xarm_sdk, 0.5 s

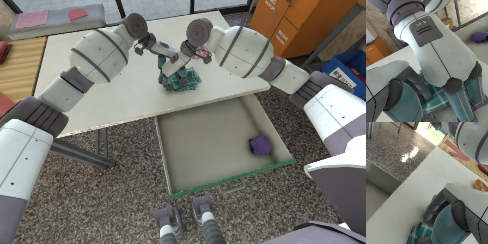R 652 -98 821, 0 -3 -100, 0 100 -3, 40, tips 21 27 153, 30 88 154, 6 89 154. L 727 -101 822, -14 -3 -99, 1 100 -3, 31, tips 21 -32 153, 30 -84 155, 6 -83 153. Base. Head -15 64. Camera 200 -16 1355, 43 -11 -90, -26 -97 0
right.set_servo_cartesian([652.5, -97.8, 821.0, -178.1, 0.2, 179.7])
right.set_gripper_position(288)
right.move_thumb(21.0, 27.4, 153.5)
right.move_index(29.7, 87.5, 154.2)
right.move_middle(5.7, 88.5, 154.3)
left.set_servo_cartesian([727.4, -101.4, 821.6, -178.2, -7.8, 179.3])
left.set_gripper_position(223)
left.move_thumb(21.3, -32.1, 153.2)
left.move_index(29.7, -84.1, 154.7)
left.move_middle(5.6, -83.2, 153.4)
base.move(0.0, 0.0, 0.0)
head.move(-15.1, 63.9)

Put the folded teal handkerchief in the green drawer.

right.set_servo_cartesian([652.9, -98.3, 817.9, -178.0, 0.2, 179.8])
right.set_gripper_position(204)
right.move_thumb(21.0, 33.4, 152.4)
right.move_index(29.6, 81.8, 154.6)
right.move_middle(5.8, 82.1, 154.3)
left.set_servo_cartesian([727.8, -100.8, 819.1, -178.4, -8.0, 179.3])
left.set_gripper_position(139)
left.move_thumb(21.3, -37.1, 153.2)
left.move_index(29.7, -76.2, 154.8)
left.move_middle(5.7, -77.4, 154.2)
head.move(-15.0, 63.8)
